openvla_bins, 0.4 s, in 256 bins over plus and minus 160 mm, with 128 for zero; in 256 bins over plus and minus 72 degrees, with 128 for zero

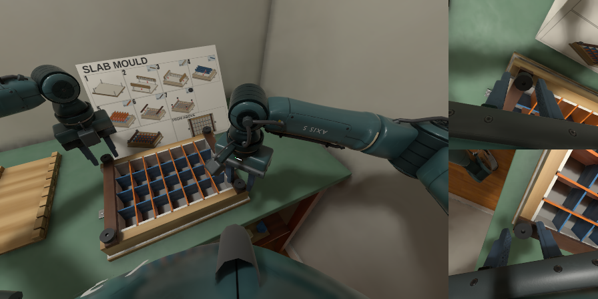R 38 77 459, 0 70 71, -88 -34 33, 40. L -328 19 517, 0 70 72, 79 -43 43, 40. Base. Head 3 46. Camera 479, 0 -70 -72

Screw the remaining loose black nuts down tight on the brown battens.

135 75 82 128 128 128 94 128 87 88 128 128 128 93 128 128 128 128 128
